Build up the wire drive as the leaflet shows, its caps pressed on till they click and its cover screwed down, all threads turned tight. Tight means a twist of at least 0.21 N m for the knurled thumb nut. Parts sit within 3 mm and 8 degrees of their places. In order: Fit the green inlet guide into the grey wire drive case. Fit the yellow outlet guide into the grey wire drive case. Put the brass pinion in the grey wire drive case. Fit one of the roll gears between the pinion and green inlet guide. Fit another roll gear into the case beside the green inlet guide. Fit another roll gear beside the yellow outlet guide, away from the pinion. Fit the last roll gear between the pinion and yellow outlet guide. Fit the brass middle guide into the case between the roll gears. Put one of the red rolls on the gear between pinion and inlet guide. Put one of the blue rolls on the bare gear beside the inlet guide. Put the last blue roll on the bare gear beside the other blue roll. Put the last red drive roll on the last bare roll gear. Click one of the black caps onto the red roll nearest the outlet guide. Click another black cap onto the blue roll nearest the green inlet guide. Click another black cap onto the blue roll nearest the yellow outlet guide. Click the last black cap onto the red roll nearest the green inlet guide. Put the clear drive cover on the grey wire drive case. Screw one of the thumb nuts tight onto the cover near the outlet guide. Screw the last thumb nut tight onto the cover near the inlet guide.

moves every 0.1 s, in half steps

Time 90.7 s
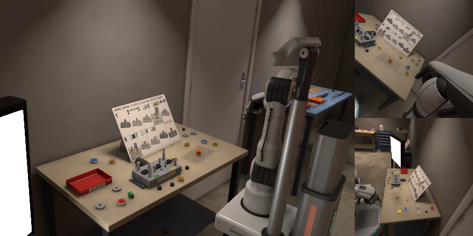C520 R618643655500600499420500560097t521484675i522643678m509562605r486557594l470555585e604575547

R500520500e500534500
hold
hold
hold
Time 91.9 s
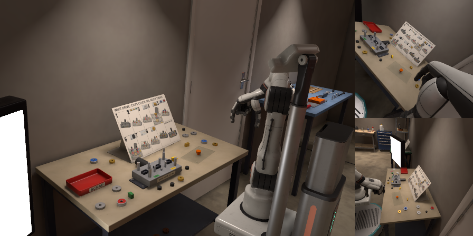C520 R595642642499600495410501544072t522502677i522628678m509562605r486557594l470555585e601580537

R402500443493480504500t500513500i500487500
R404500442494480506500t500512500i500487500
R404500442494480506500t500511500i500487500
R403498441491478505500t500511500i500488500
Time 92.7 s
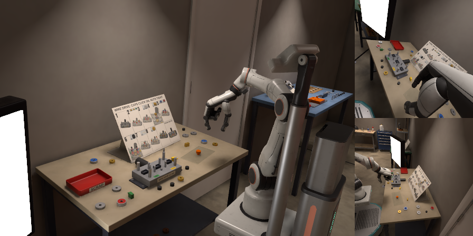C520 R554642617500599486401502514028t522530677i522597678m509562605r486557594l470555585e610582526

R406500437493478504500t500510500i500490500
R406500437491480505500t499511500i499495500
R407502436491480505500t500510500i500496500
R410504437493480504500t501507498i501491497m500500499r500501499l501500498
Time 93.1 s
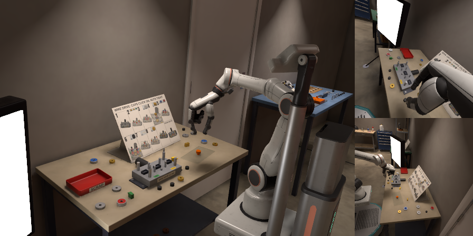C520 R534642603503598481400502498011t521543677i522589678m509562605r486557594l470555585e616582530

R409506435493482504500t500501500i500498500m500500501r500501500l501500499
R408508433493480504500t500501500i500498500m500500501
R410510432493480504500t501512497i501490497m500500497r499500498l500501498
R411514434493480504500t500500501i500502500m500501500r500500501l500500501
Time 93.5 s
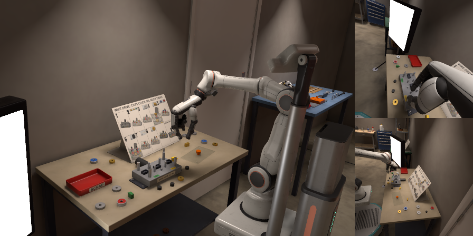C520 R515644589506597478402502482000t522550675i523580676m509562604r486557592l470556583e616580540

R412516433493480504500t500498501i499505501m500500501r500500501l500500501
R413522430493480504500t499494502m500500502
R414524432493482504500
R414530432492482502500
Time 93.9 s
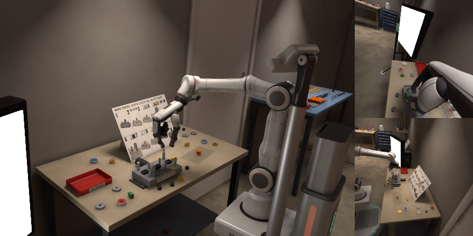C520 R496649574511596475406502467009t521545677i522587678m509562606r486557594l470555585e607579549

R417532433492482502500
R419536432492480502500
R419542432492480502500
R423548436494482501500
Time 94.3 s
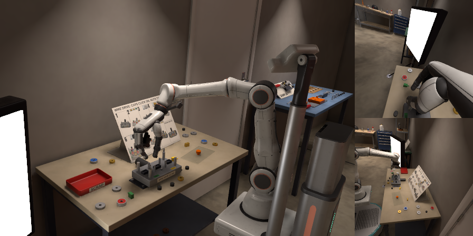C520 R479657559516595473412502453009t521545677i522587678m509562606r486557594l470555585e591580557

R425558435493480500500
R433566440493480500500
R442578448494482501500
R455580459494484501500
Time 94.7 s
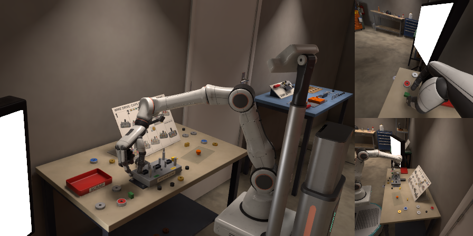C520 R465672547523593472420502440009t521545677i522587678m509562606r486557594l470555585e572586561

R471574473494486501500
R485558486497490502500
R495534496498494501500
hold
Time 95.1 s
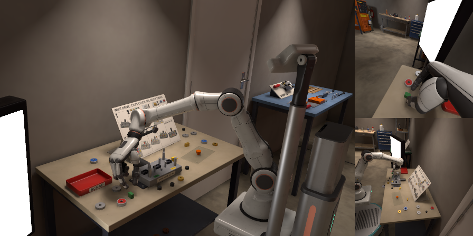C520 R462683544526592472425501434009t521545677i522587678m509562606r486557594l470555585e562591562

R501500502499502503500
R503498501
hold
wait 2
R504496500
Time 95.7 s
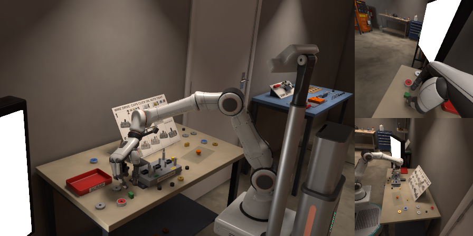C520 R462683544525593472424500435009t521545677i522587678m509562606r486557594l470555585e562591562

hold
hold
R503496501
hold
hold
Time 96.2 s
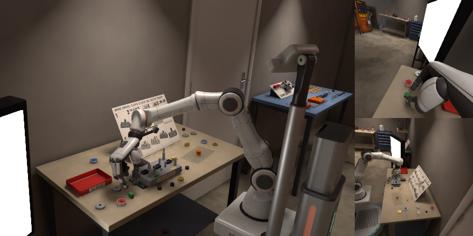C520 R462683544525593472424500435009t521545677i522587678m509562606r486557594l470555585e562591562

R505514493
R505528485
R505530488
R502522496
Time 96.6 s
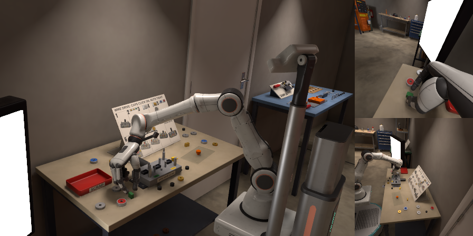C520 R462688542525593472425500434009t521545677i522587678m509562606r486557594l470555585e561591562

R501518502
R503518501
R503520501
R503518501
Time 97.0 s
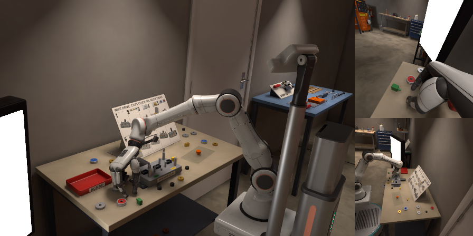C520 R462692542525593472424500434009t521545677i522587678m509562606r486557594l470555585e560592562

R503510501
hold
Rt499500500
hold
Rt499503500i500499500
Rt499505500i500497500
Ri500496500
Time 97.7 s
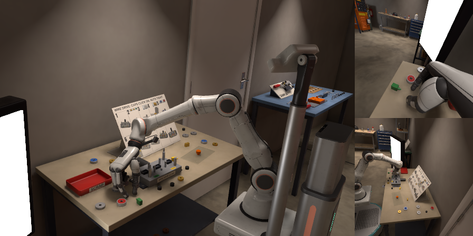C520 R462693542525593472424500435006t522546677i522585678m509562606r486557594l470555585e559592562

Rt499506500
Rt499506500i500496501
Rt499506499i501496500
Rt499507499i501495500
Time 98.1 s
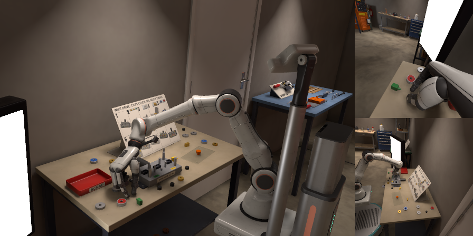C520 R462693542525593472424500435000t523551677i523581678m509562606r486557594l470555585e559592562

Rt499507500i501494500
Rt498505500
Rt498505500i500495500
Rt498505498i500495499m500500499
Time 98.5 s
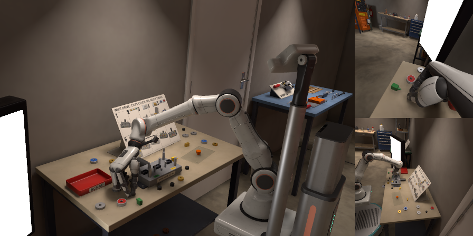C520 R462693542525593472424500435000t523556678i523575679m509562606r486557594l470555585e559592562

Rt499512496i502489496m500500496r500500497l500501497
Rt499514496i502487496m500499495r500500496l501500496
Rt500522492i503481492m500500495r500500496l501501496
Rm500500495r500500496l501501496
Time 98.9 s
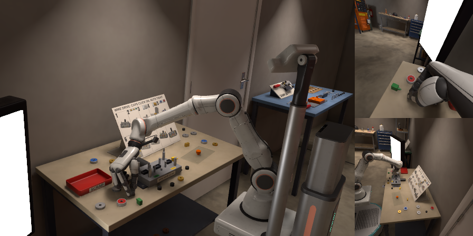C520 R462693542525593472424500435000t523557677i524572678m509562600r486557590l470556581e559592562

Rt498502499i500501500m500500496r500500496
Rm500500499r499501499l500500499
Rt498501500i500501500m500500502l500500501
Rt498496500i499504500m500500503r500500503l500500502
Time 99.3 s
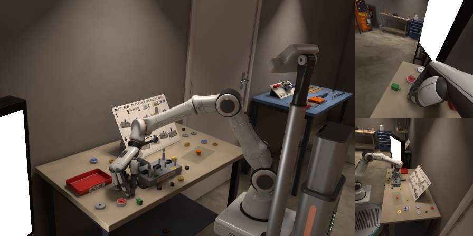C520 R462693542525593472424500435000t523557677i523576679m509562599r486558588l470557579e559592562

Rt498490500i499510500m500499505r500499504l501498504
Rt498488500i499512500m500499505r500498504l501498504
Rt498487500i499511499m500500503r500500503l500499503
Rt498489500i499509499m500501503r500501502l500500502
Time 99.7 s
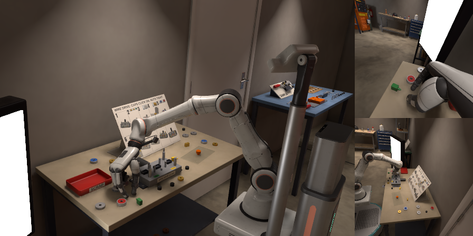C520 R462693542524593472424500435005t522548676i522587678m509561604r486557593l470555584e559592562

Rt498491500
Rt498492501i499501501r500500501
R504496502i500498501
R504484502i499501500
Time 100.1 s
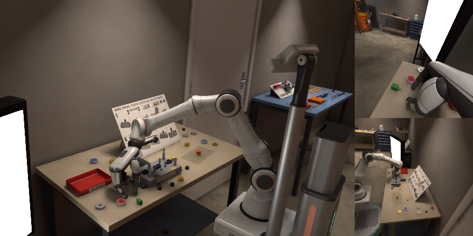C520 R462692542525593472424500435014t521540676i522589678m509562606r486557594l470555585e559592562

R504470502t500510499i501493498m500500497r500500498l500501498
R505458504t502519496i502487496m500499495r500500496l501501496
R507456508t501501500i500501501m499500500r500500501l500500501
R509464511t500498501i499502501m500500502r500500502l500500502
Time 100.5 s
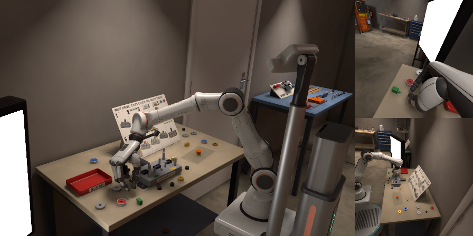C520 R463685543524593472424500435002t522550675i523584677m509561604r486557592l470555583e562591562

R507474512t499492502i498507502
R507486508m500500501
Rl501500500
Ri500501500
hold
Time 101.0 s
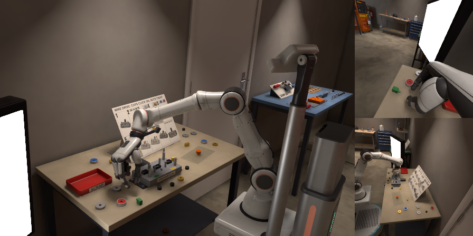C520 R464682545524593472424500435008t521545676i522588678m509562605r486557594l470556584e564590562

R508496493
R519494482
R532492468500502500500
R540494461
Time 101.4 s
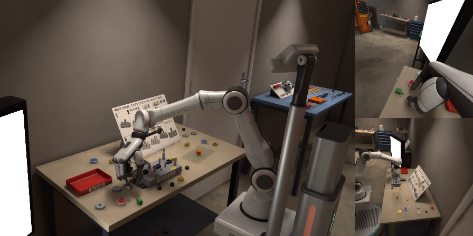C520 R467682541525593472424500435008t521545676i522588678m509562605r486557594l470556584e567588560

R538498462500502500500
R531504470500502500500
R521504481
R511500491
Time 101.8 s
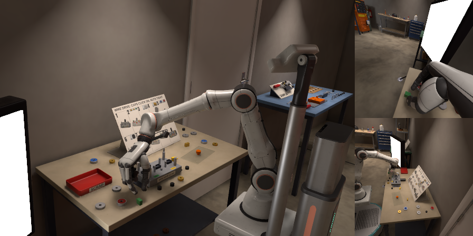C520 R473682534524593471423500436008t521545676i522588678m509562605r486557594l470556584e573585558

hold
hold
R499514494
R496528486
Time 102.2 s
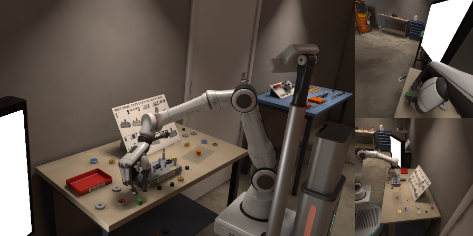C520 R473683533524593471423500436008t521545676i522588678m509562605r486557594l470556584e573585557

R497530488
R500522496
R503518501
R504520502
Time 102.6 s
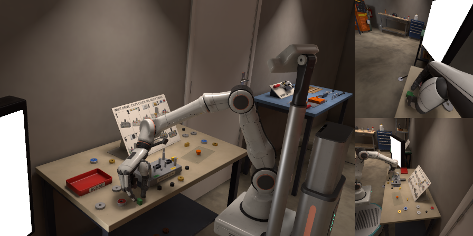C520 R473689531525593471423501436008t521545676i522588678m509562605r486557594l470556584e570586557

R503520501
R503518501
R503510501
hold
